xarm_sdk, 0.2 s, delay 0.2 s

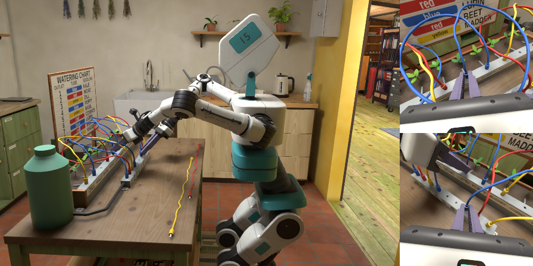R 565 -80 63, 64 35 -69, 49 -87 1, 12. L 676 12 102, 74 -28 -62, -36 -93 -1, 12. Base. Camera 242 1375 570, 3 -96 -27, -100 -4 1
right.set_servo_cartesian([565.5, -79.5, 63.0, 179.6, -46.7, 29.6])
right.set_gripper_position(80)
left.set_servo_cartesian([676.2, 11.7, 101.6, -179.4, -51.8, -21.5])
left.set_gripper_position(79)
base.move(0.0, 0.0, 0.0)

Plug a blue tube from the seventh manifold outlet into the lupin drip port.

right.set_servo_cartesian([565.1, -80.9, 37.1, 179.7, -46.1, 29.4])
right.set_gripper_position(1)
left.set_servo_cartesian([676.0, 13.1, 74.5, -179.5, -51.3, -21.4])
left.set_gripper_position(0)
base.move(-0.1, 0.0, 0.0)
